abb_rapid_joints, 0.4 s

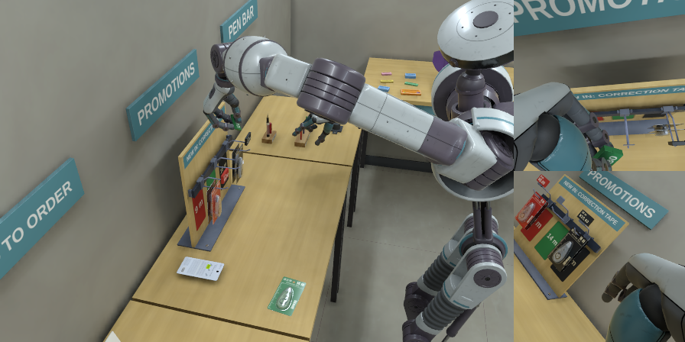R joints -2 42 16 125 60 -42 -23, 582 -374 171, 55 11 -83, 72 45 53, 66, tips 22 -1 153, 21 116 155, 8 55 93. L joints 140 29 -124 86 -61 66 -107, 740 63 458, -35 -37 -86, -83 -30 47, 4, tips 21 -43 153, 34 -65 155, 9 -69 154. Torso joints 546. Base. Camera 247 1332 1183, 26 -79 -56, -96 -29 -4
T_ROB_R: MoveAbsJ [-2.1,42.0,15.6,124.6,60.3,-41.9,-22.6], vmax, fine, tool0;
T_ROB_R: g_MoveTo 66.2;
T_ROB_R: Set_thumb [21.5,-1.1,153.1];
T_ROB_R: Set_index [21.2,116.5,154.8];
T_ROB_R: Set_middle [8.4,54.6,92.6];
T_ROB_L: MoveAbsJ [139.5,28.8,-124.4,86.5,-60.7,66.3,-107.0], vmax, fine, tool0;
T_ROB_L: g_MoveTo 4.4;
T_ROB_L: Set_thumb [21.3,-42.5,153.2];
T_ROB_L: Set_index [34.4,-65.3,155.5];
T_ROB_L: Set_middle [8.5,-69.4,154.5];
Set_torso [545.9];
Set_base [0.0,0.0,0.0];

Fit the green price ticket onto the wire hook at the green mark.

T_ROB_R: MoveAbsJ [-1.9,42.1,15.8,124.9,60.2,-42.1,-22.4], vmax, fine, tool0;
T_ROB_R: g_MoveTo 66.1;
T_ROB_R: Set_thumb [21.7,-0.7,153.2];
T_ROB_R: Set_index [22.0,116.3,154.7];
T_ROB_R: Set_middle [8.4,54.6,92.7];
T_ROB_L: MoveAbsJ [139.7,16.4,-126.6,85.8,-76.5,71.6,-114.8], vmax, fine, tool0;
T_ROB_L: g_MoveTo 0.0;
T_ROB_L: Set_thumb [23.0,-48.8,151.5];
T_ROB_L: Set_index [33.4,-61.4,154.2];
T_ROB_L: Set_middle [8.3,-67.2,153.6];
Set_torso [544.3];
Set_base [0.0,0.1,0.0];
